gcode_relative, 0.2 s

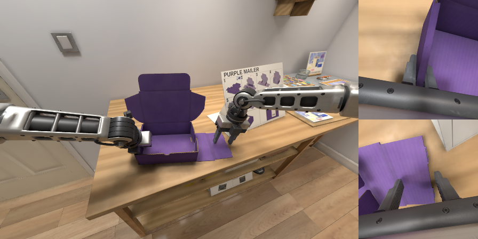R 451 -251 26, 2 14 -99, -8 -99 -14, 60. L 478 98 23, 49 -4 -87, -7 -100 0, 9. Base. Head -8 38. Camera 125 -12 423, 78 -11 -62, -14 -99 0

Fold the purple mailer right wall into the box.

T1 G91 G1 X0.5 Y0.0 Z0.3 A0.2 B0.0 C0.0 S59.9
T2 G91 G1 X0.0 Y0.0 Z0.0 A0.0 B0.0 C0.0 S6.6
